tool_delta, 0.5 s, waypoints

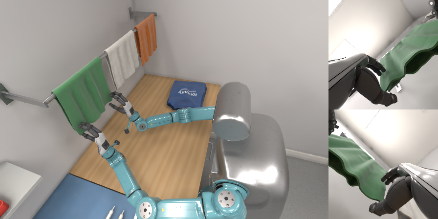R -318 585 696, -87 -39 30, 37 -92 -13, 65, tips 15 7 124, 21 87 125, 4 87 125. L -402 580 490, -87 -39 31, -37 92 13, 65, tips 15 -7 124, 21 -87 126, 4 -86 125. Base. Camera 1730, -4 69 72, 100 6 0

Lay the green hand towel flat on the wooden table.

R500495514500500500499t500500500i500500500m500500500 L499506513500500500501t500500500i500500500m500500500 B500500500
